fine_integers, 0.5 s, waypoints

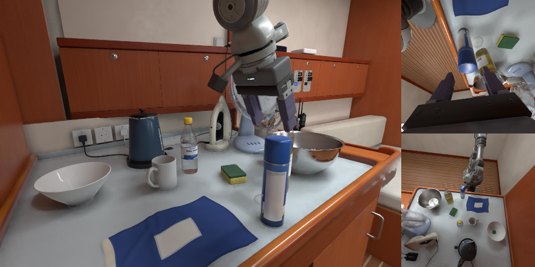R 362 228 258, 34 -32 -89, 70 72 1, 66. Camera -50 299 331, 95 19 -25, 19 -98 -2
36181,22830,25774,10089,24824,-2336,6623

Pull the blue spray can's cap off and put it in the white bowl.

36432,22351,24240,10203,24770,-2541,6623
